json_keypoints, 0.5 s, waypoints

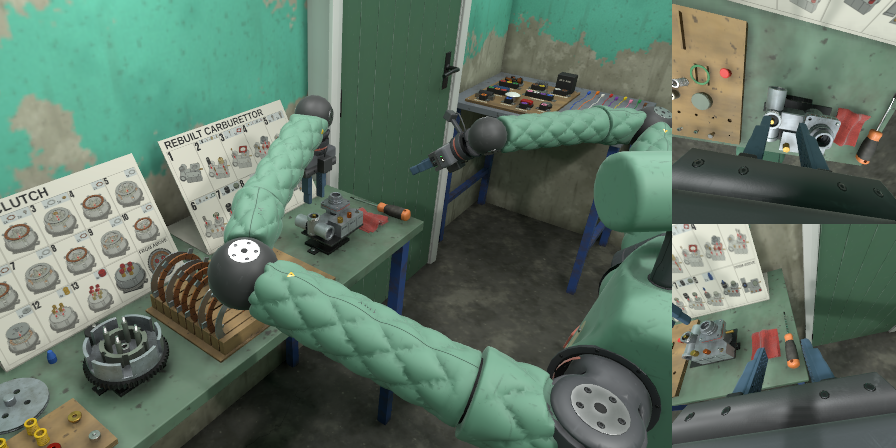R 666 -342 1017, 79 -1 -62, -1 -100 0, 48. L 821 -91 981, 0 0 -100, -4 -100 0, 36. Base. Camera 49 835 1626, 52 -68 -52, -79 -61 2
{"right": {"points": [571.0, -340.9, 1090.4, 665.9, -307.6, 1016.7, 665.3, -375.6, 1016.5]}, "left": {"points": [820.6, -91.0, 1101.0, 819.6, -119.0, 981.1, 821.7, -63.1, 981.0]}, "base": [0.0, 0.0, 0.000]}

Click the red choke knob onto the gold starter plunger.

{"right": {"points": [571.3, -340.9, 1090.2, 666.2, -307.7, 1016.5, 665.5, -375.6, 1016.2]}, "left": {"points": [859.3, 36.3, 1023.6, 858.9, 12.2, 903.7, 859.1, 60.2, 903.6]}}
